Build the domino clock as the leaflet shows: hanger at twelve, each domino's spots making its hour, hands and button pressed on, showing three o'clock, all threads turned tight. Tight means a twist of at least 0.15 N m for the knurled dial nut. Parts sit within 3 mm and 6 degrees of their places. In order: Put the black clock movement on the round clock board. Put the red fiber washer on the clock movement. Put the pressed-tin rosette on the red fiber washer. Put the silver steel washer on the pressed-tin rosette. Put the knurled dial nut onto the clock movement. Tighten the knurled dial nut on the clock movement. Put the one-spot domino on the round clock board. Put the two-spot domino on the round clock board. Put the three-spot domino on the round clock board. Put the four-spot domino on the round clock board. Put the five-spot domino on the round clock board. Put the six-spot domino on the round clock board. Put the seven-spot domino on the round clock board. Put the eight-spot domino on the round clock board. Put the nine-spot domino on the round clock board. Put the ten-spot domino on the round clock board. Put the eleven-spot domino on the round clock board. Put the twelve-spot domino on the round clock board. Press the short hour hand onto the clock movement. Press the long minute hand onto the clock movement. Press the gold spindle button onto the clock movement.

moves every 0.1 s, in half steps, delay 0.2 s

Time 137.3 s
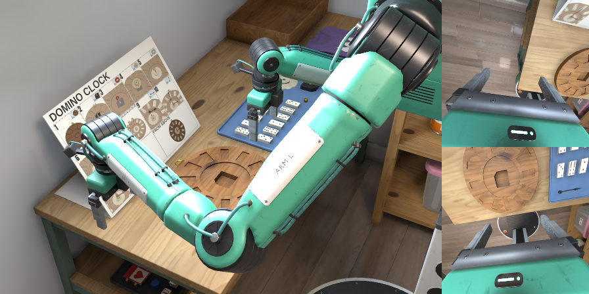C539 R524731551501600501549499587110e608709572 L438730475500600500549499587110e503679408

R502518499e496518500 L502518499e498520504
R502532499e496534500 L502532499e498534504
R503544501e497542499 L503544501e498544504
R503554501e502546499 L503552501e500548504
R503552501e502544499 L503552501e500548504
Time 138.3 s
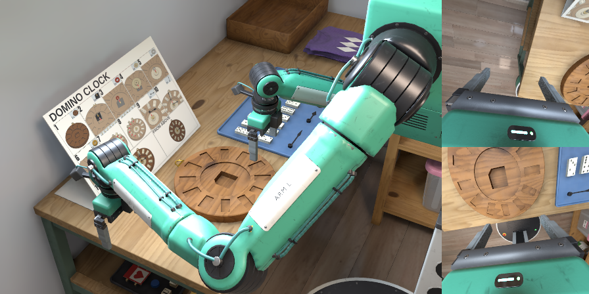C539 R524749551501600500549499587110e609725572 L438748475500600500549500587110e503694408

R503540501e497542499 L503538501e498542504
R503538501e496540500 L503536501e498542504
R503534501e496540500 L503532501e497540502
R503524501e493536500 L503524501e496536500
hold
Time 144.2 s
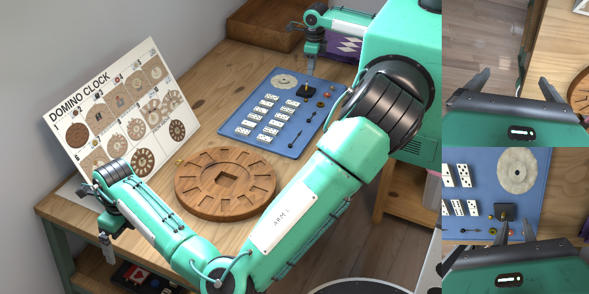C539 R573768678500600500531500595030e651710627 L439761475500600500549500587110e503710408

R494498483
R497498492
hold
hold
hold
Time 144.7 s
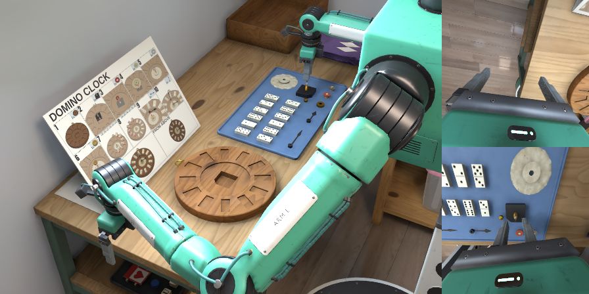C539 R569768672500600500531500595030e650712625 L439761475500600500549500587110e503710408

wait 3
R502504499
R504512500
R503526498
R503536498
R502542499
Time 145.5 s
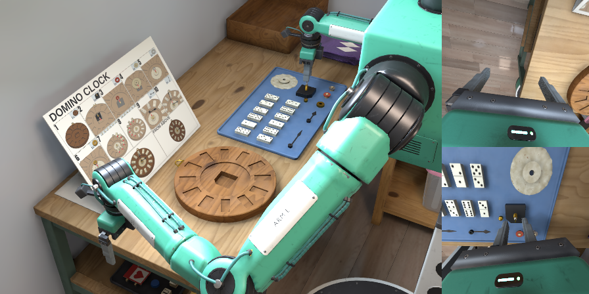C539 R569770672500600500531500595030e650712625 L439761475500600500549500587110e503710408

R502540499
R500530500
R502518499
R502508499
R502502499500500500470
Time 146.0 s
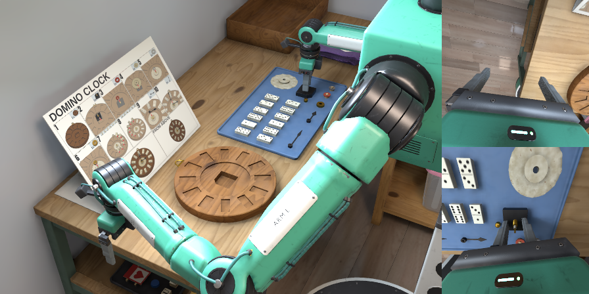C539 R569780673500600500531500595030e648715623 L439761475500600500549500587110e503710408

hold
hold
hold
R501496497
R501486497
R501472497
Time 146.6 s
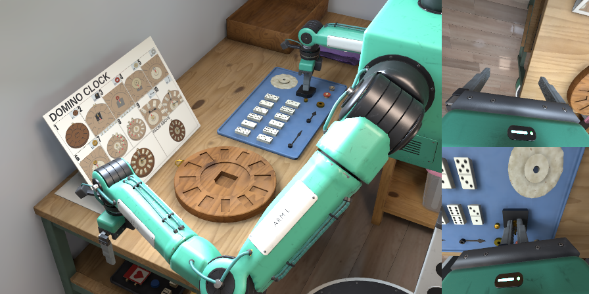C539 R570781673500600500531500595008e648715623 L439761475500600500549500587110e503710408

R500444496
R495422489500504500500e505490508
R484422470500510500500
R473436449500520500500
R455462424500528500500
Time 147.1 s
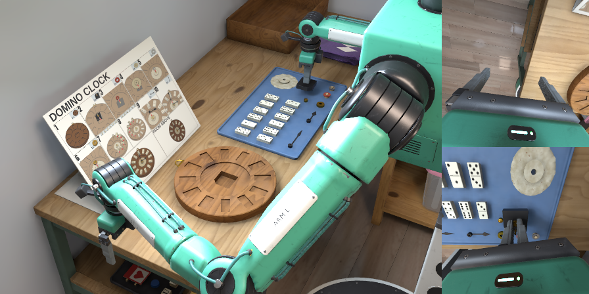C539 R569771672500600500532500595008e650713624 L439761475500600500549500587110e503710408

R443484406500536500500
R436496391500540500500
R435496389500542500500
R433498386498544501500
R432498387498544501500
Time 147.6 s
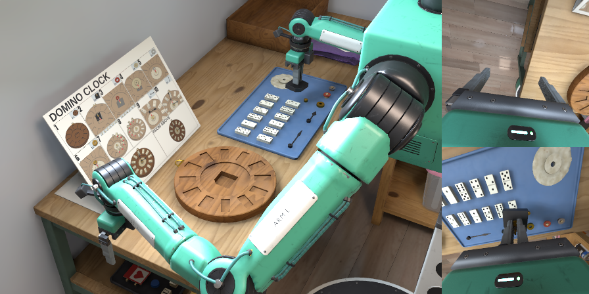C539 R556762651500600500556500583008e643721618 L439761475500600500549500587110e503710408

R432498387500544500500
R434498388500542500500
R434500388500542500500
R434498388498544501500
R433498389498544501500
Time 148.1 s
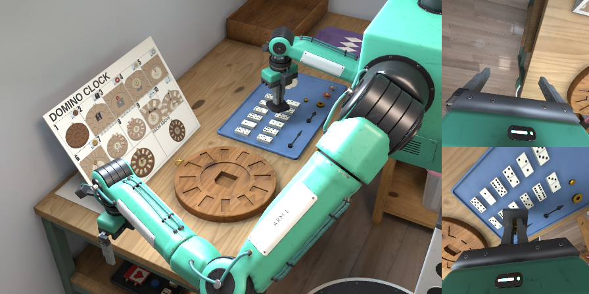C539 R538762622500600500584500554008e625733601 L439761475500600500549500587110e503710408

R434498388500542500500
R434498388501544502500
R434498388501544502500
R433500389500544500500
R434500390500542500500
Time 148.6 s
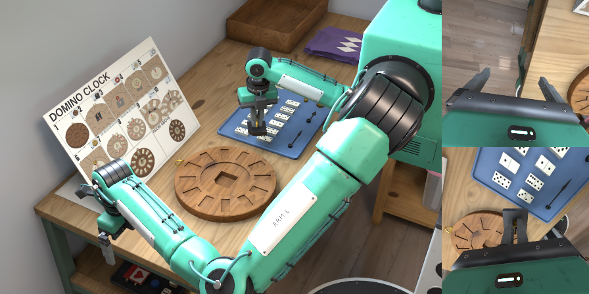C539 R520762592500600500598500517008e607739578 L438761475500600500549500587110e503710408

R438508393499540503500e443488417
R443516401499538503500e453486452
R456528422498530501500e467488492
R468534445498522501500e477490512
R484534470498514501500e487494517
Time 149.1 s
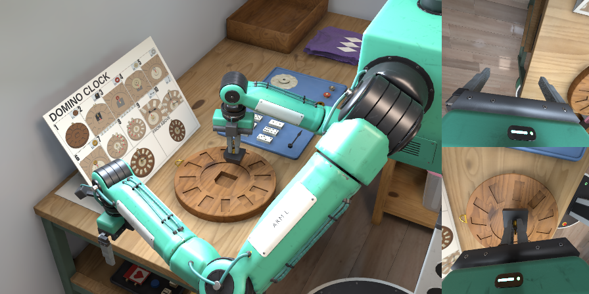C539 R502764563500600500598500479008e591737557 L438761475500600500549500587110e503710408

R494526487e496498517
R501516497e500500512
R503506501
R504500502500500500500
hold
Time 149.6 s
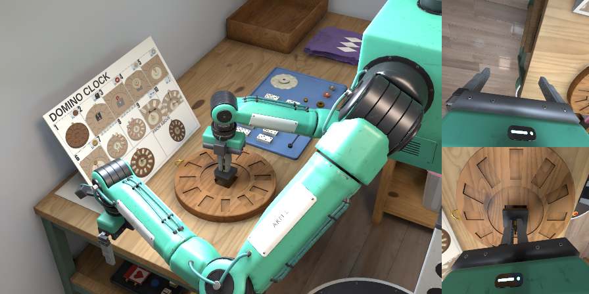C539 R497772555500600500595500468008e588736560 L438761475500600500549500587110e503710408

R503498501
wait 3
R504498502
hold
R504498502
hold
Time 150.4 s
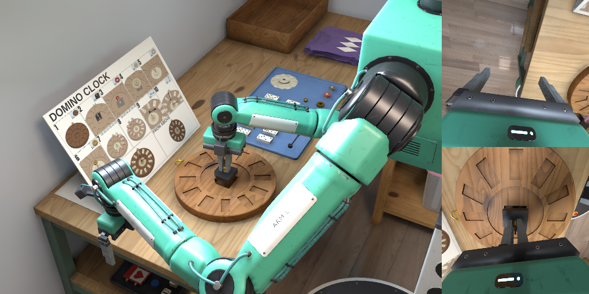C539 R497772555500600500595500468008e589736560 L438761475500600500549500587110e503710408

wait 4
R503500501500502500500
R502506499
R502510499500502500500
R502510499
R503508501
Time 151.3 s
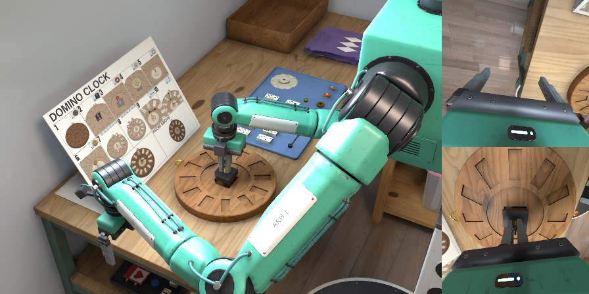C539 R497773555501600500595500467008e589736560 L438761475500600500549500587110e503710408

R503508501
R503508501
R503506501
hold
R501502502
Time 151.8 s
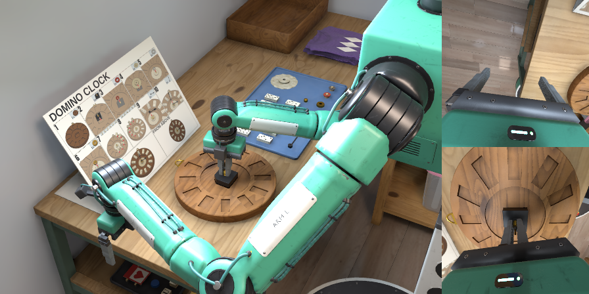C539 R497776555501600500594499467008e589736559 L438761475500600500549500587110e503710408

R501504502
R503506501
R503508501
R503510501
R503510501
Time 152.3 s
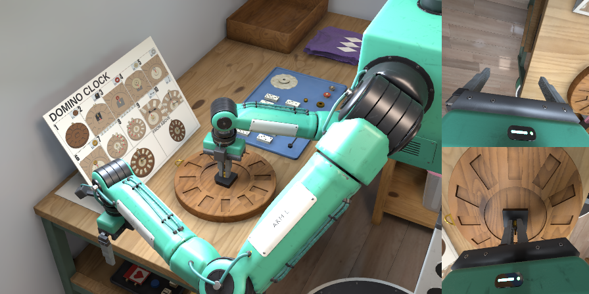C539 R497778555500600500594500467008e589736559 L438761475500600500549500587110e503710408

R503510501
R503508501
R503506501
R503504501
hold
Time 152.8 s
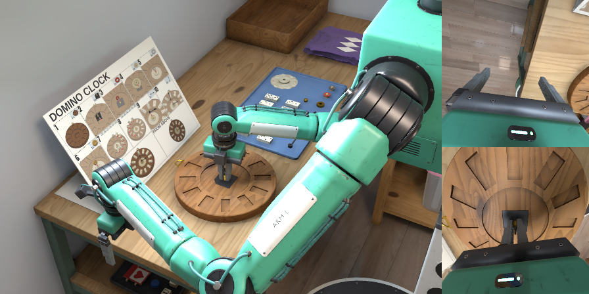C539 R497781555500600500594500467008e590737559 L438761475500600500549500587110e503710408

hold
R503498501500502500514
hold
hold
hold
hold
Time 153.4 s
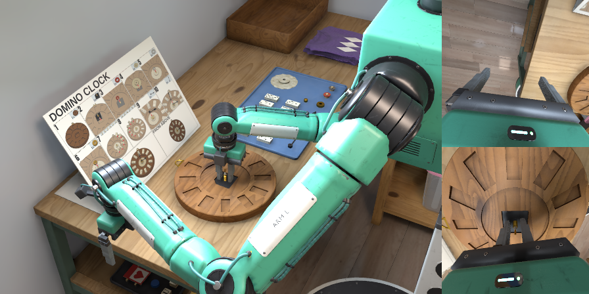C539 R497781555500600500594500466022e590737559 L438761475500600500549500587110e503710408

R501488502
R501474502
R503448501
R503428501e485494507
R505434504
R509456511500498500500
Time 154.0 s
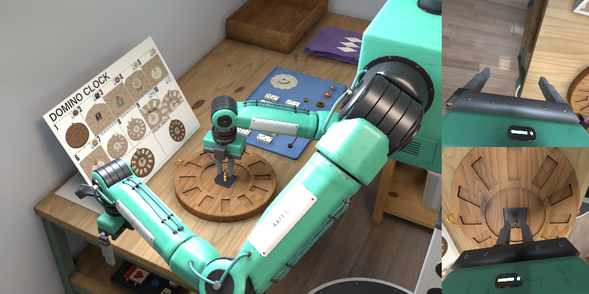C539 R497774555500600500594500466022e589736559 L438761475500600500549500587110e503710408

R523478526
R538492545500498500503
R558500570500496500500
R575500590500496500500e563514555
R585498602500496500500e572512566
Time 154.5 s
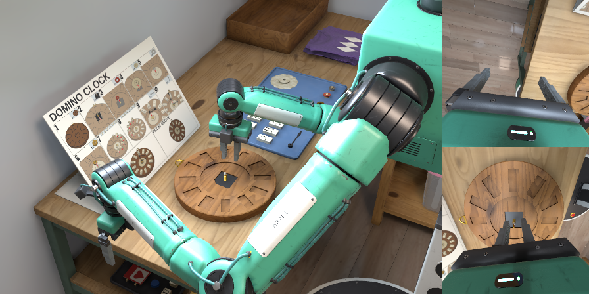C539 R503766562500600500595500468025e591737562 L438761475500600500549500587110e503710408

R587500606500494500500
R589500607500494500500
R586498607500494500504
R589500607501494497500
R587500606501494497500e576488561
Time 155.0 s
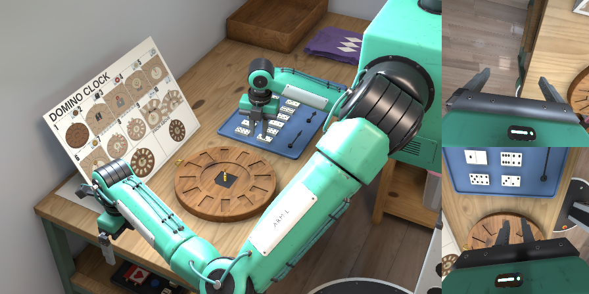C539 R525766589499600500596501472025e611740577 L439761475500600500549500587110e503710408

R589500607500494500500e579482562
R587498608500496500503e577480555
R589500607500496500500e574476550
R589500607502494499500
R589500607502494499500
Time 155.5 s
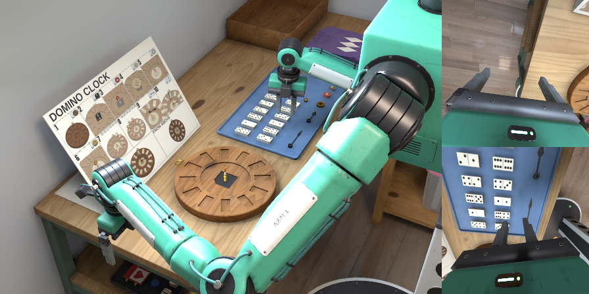C539 R547765617500600500597500477032e632737592 L439761475500600500549500587110e503710408

R585498605500496500503
R586502607500494500500
R589506607500494500500
R584518601500496500500
R577528593502496499503
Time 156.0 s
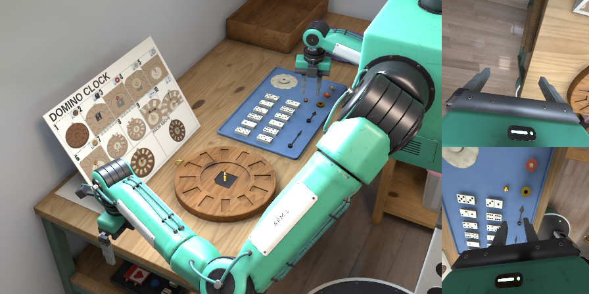C539 R571766646500600500598500482035e651729603 L439761475500600500549500587110e503710408

R562538577502496499500
R548544557
R530540533502498499500
R514528515
R505516504
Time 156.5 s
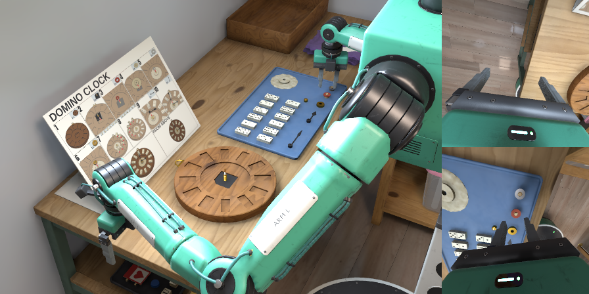C539 R587775666500600499599500485038e661722608 L439761475500600500549500587110e503710408

hold
hold
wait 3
R498498497
hold
hold
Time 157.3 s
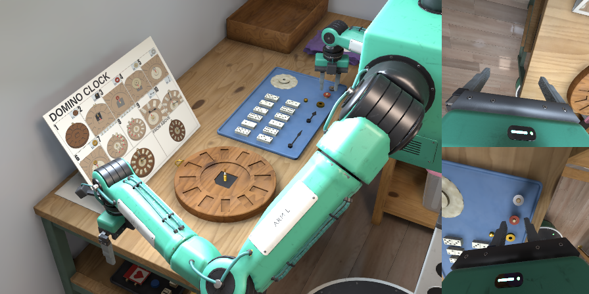C539 R588779667501600500599500486038e661722608 L439761475500600500549500587110e503710408

hold
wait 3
R501504497
R501508497
R499518498
R499524498
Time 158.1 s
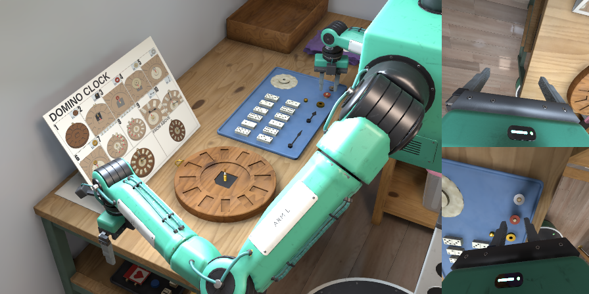C539 R588779667500600500599500486038e660723608 L439761475500600500549500587110e503710408

R501522497
R502512499
R502506499
R502502499500500500479
hold
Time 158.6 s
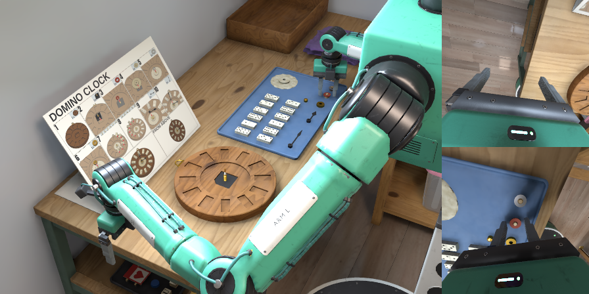C539 R587784667500600500599500486038e659724607 L439761475500600500549500587110e503710408

hold
hold
R502496499
R502486499501500502491
R502472499
R502446499
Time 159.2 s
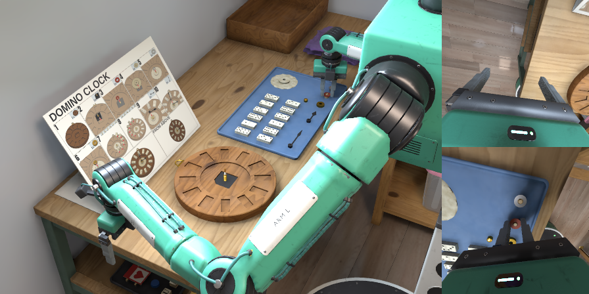C539 R587784667500600500599500486023e659724607 L439761475500600500549500587110e503710408

R501424497e509480522
R499420494
R493432488
R479460471497500499500
R463484452
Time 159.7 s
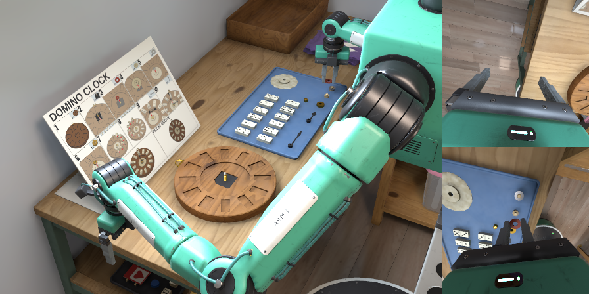C539 R587768666500600501599500486023e662721610 L439761475500600500549500587110e503710408

R445496428
R430496411
R422498398
R417498394
R416498392
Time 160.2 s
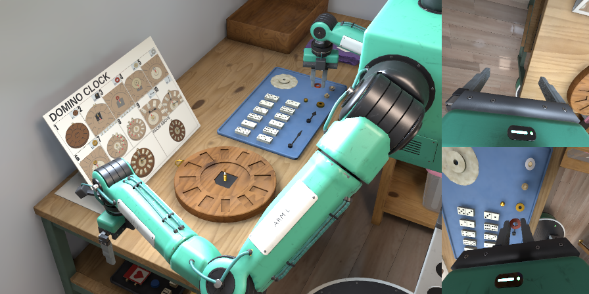C539 R573765649500600500599500486023e656725607 L439761475500600500549500587110e503710408

R416498392
R417500394
R416498392
R416498392
R416498392e421520460
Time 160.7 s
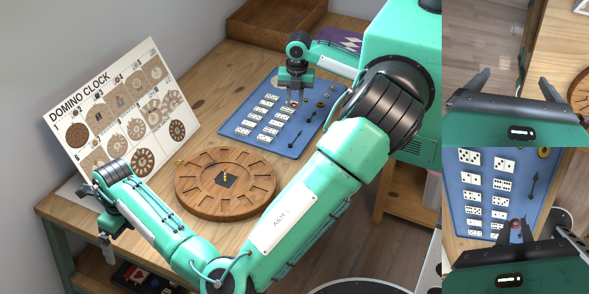C539 R550765621501600500599499486023e639734598 L439761475500600500549500587110e503710408

R416500392
R417498394
R418498391
R417498394
R417498394e418496448
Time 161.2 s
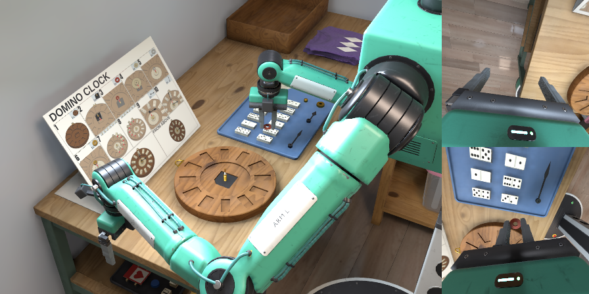C539 R527765593501600500599499486023e618739586 L439761475500600500549500587110e503710408

R417498394
R422498398
R428500408
R442504426
R459508446
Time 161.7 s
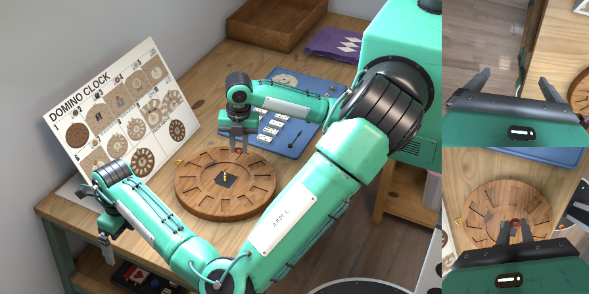C539 R505765565501600500599499486023e596738571 L438761475500600500549500587110e503710408

R478510469
R492510486
R499506498
R503504501
R503500501
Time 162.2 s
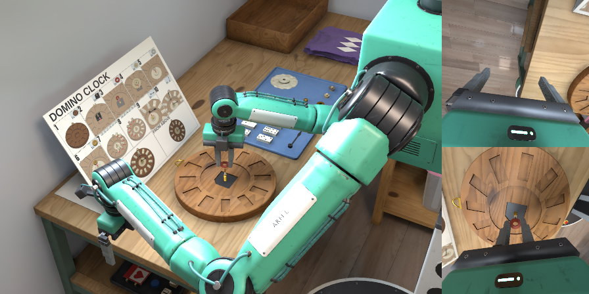C539 R497768555500600500599500486023e587735563 L439761475500600500549500587110e503710408

hold
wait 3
R505498504
hold
hold
hold
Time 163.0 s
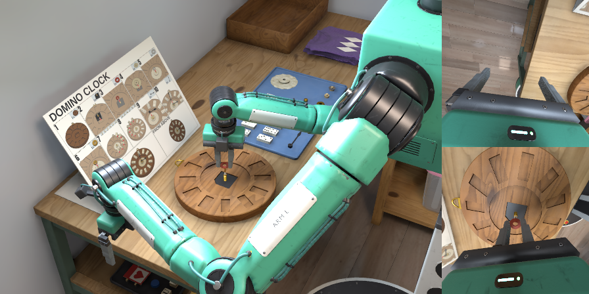C539 R497768555500600500599500486023e587735563 L438761475500600500549500587110e503710408

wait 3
R503512501
R503526501e503502505
R503536501e506502506
R503534501e504502502
R502526499e503500501
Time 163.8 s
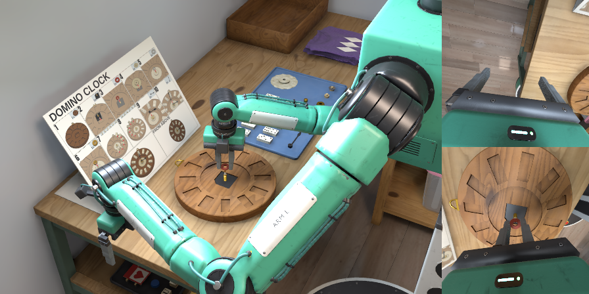C539 R497771555501600500599499486023e588736563 L439761475500600500549500587110e503710408

R502518499
R503518501
R503522501
R503522501
R503518501
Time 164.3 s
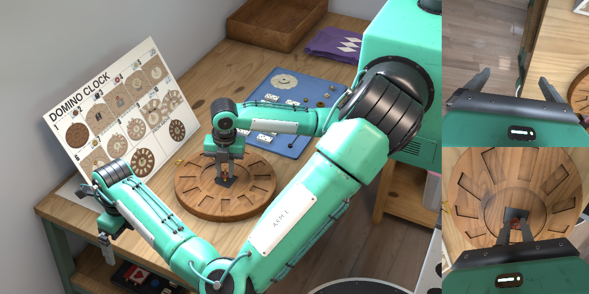C539 R497778555501600500599499486023e589736564 L438761475500600500549500587110e503710408

R503508501
hold
hold
R501498502500500500510
R501498502500500500507
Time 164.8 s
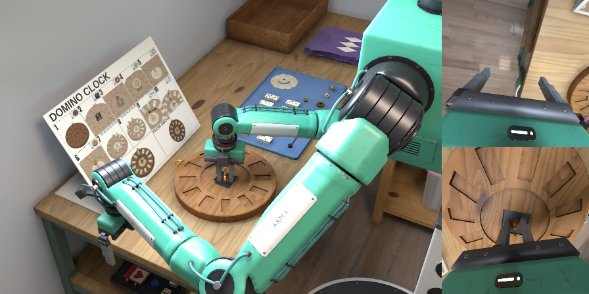C539 R497782555500600500599500486023e590736563 L438761475500600500549500587110e503710408

hold
hold
R503492501
R503482501
R503460501
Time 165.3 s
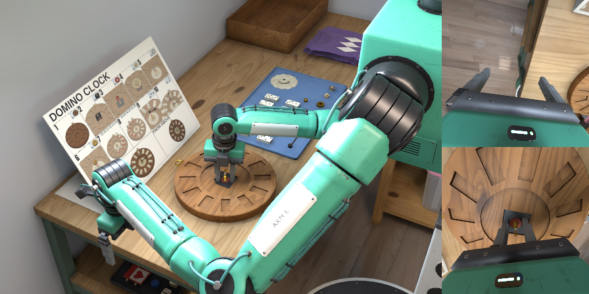C539 R497782555501600500599499486030e590736563 L438761475500600500549500587110e503710408

R502432499
R503426501
R504442507
R511466521500500500500
R519484542
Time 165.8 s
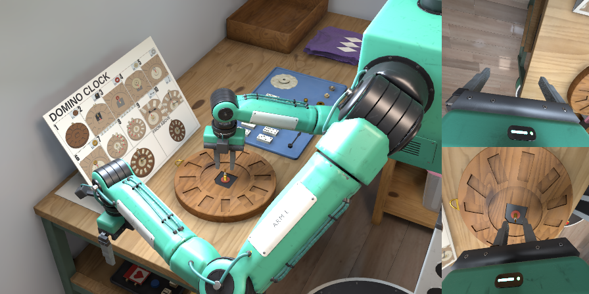C539 R497768555500600500599500486030e588736563 L438761475500600500549500587110e503710408

R528496567500500500504e523504544
R540500593e532504558
R545500609e539504563
R549500616e540502564
R548498618500500500504e540498564
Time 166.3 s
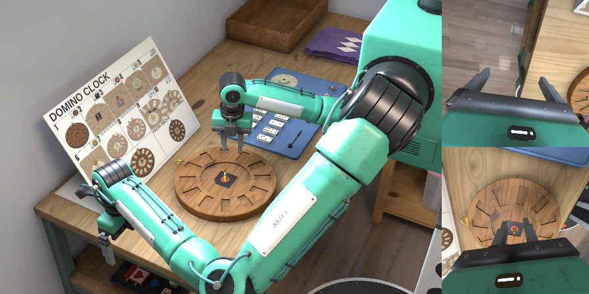C539 R504766572500600500599500486034e593736572 L438761475500600500549500587110e503710408

R549498620e540494564
R548498618500500500503e538490561
R549500623e538486561
R548500621e535484560
R549500620e535482560
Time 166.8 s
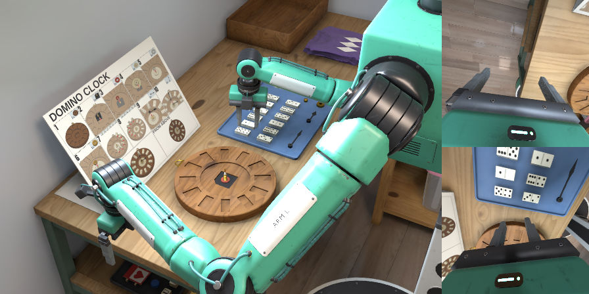C539 R516765603500600500599500486041e604736588 L438761475500600500549500587110e503710408

R549498620500500500504
R548498618
R548498618502500499503
R549498620
R548498618
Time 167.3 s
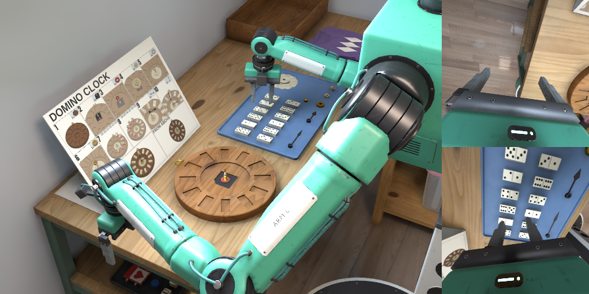C539 R529766635500600499599500486048e614731603 L439761475500600500549500587110e503710408

R548498618
R549500620501500502504
R549504620
R547512617
R544524612
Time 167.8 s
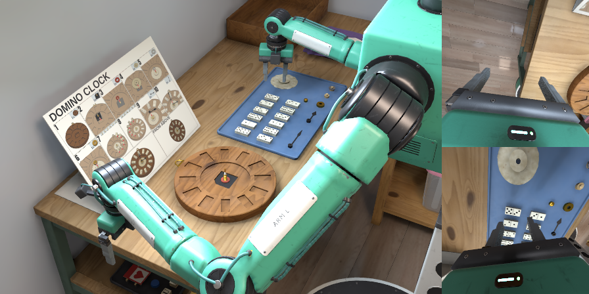C539 R541766666500600500599500486052e620723616 L439761475500600500549500587110e503710408

R537534593502500499504
R530542574
R520540547
R511532521
R504522507
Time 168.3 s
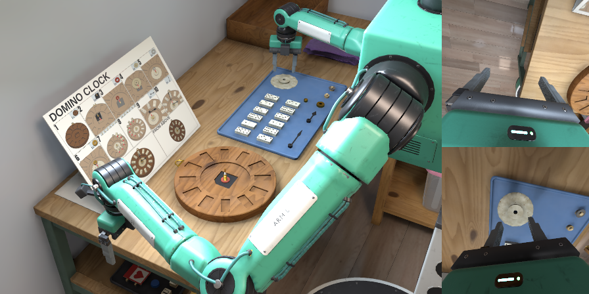C539 R551774691500600499599500486056e618715625 L439761475500600500549500587110e503710407

R500510500
hold
hold
hold
hold
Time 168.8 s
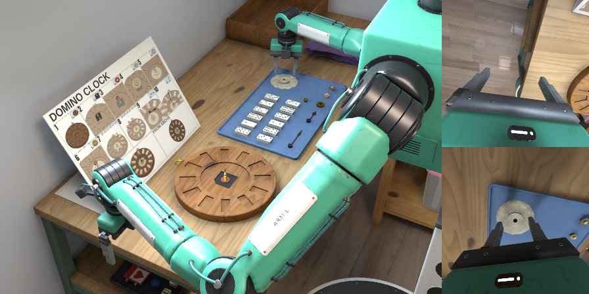C539 R552779693500600500599500486056e616715626 L439761475500600500549500587110e503710407

hold
R500498496
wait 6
R502502496
R501508494
R500520493
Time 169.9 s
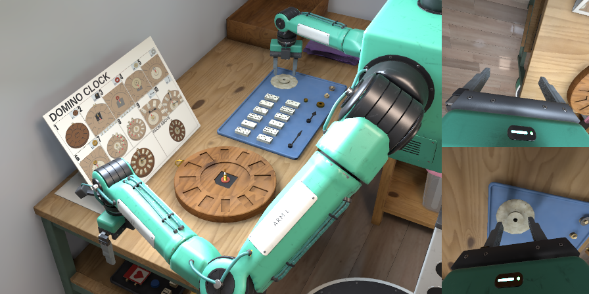C539 R552779693500600500599500486056e616715626 L439761475500600500549500587110e503710407

R500528496
R501524497
R502512499
R502504499
R502500499500500500474
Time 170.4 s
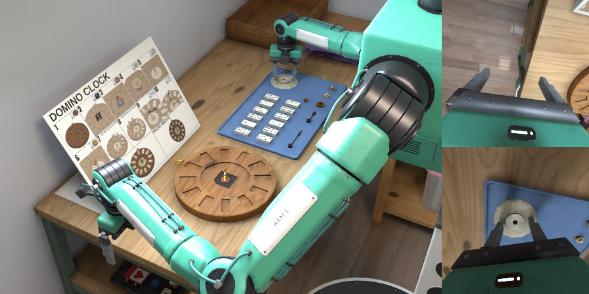C539 R552784692500600500599500486056e615716625 L439761475500600500549500587110e503710407

hold
hold
hold
hold
R502486499
R501472497501500502490
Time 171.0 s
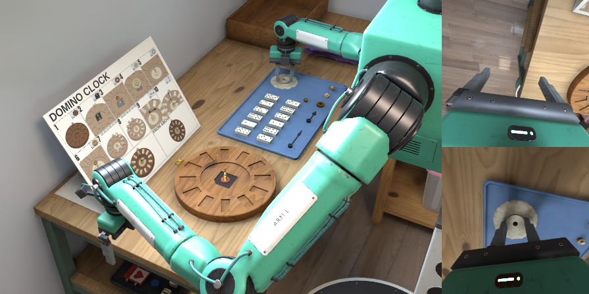C539 R552785692500600500599500486038e615716625 L439761475500600500549500587110e503710407

R500444496e516492511
R499422487
R491416468
R482428445
R471452419
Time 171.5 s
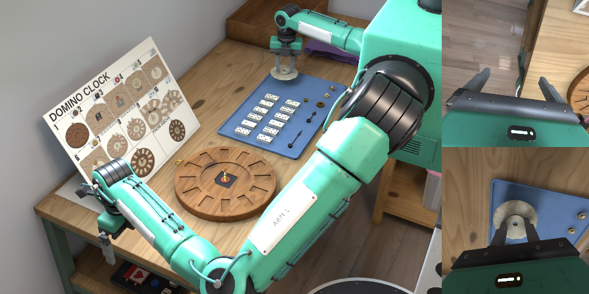C539 R551773690500600501599501486038e619715626 L439761475500600500549500587110e503710407

R462480399
R456496384497498499500
R455498379
R455498379
R455498379
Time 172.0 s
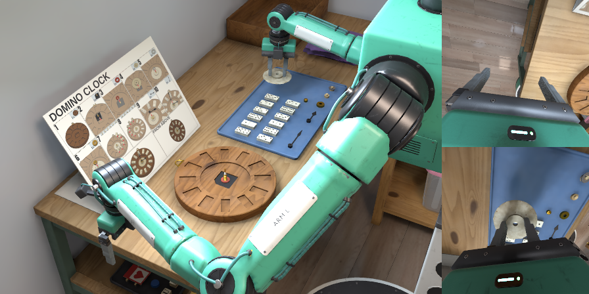C539 R541764666500600500599500487038e621721619 L439761475500600500549500587110e503710408

R455500379
R454500378e471524454
R455498379
R456496381500498500500
R455498379
